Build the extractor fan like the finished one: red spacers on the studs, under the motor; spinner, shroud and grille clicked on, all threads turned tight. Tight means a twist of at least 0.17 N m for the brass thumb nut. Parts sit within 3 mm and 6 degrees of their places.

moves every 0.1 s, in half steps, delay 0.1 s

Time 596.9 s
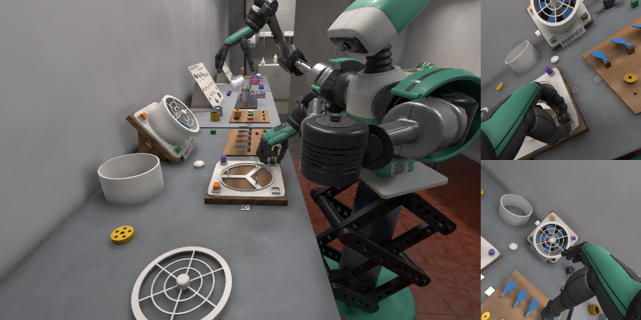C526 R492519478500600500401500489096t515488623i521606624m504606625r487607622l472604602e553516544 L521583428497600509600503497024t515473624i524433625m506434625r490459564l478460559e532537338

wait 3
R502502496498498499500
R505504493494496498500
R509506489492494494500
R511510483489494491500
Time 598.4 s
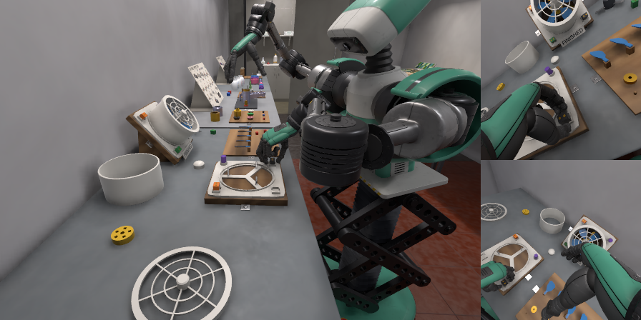C526 R503524464523592469406513470096t515488623i521606624m504606625r487607622l472604602e556521546 L521583428497600509600503497024t515473624i524433625m506434625r490459566l479461560e532537338

R547480459453488472500
R546468461448490468500
R545458464445492466500
R540448471442496463500
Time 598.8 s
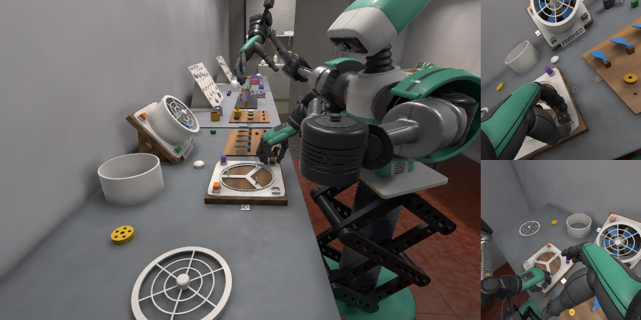C526 R513519454542572445412518456096t515488623i521606624m504606625r487607622l472604602e560525549 L521583428497600509600503497024t515473624i524433625m506434625r490459566l479461560e532537338

R533436479439500460500
R522426488436502456500
R511418500435506454500
R497414512436510450500
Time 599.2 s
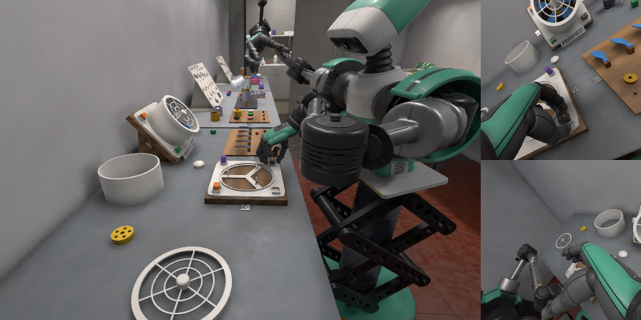C526 R520505448557528423418520447096t515488623i521606624m504606625r487607622l472604602e566529551 L521583428497600509600503497024t515473624i524433625m506434625r490459566l479461560e532537338

R480414527436514446500
R464418539436518441500
R451430551437520437500
R446446558441518433500e547500506 Le500502500
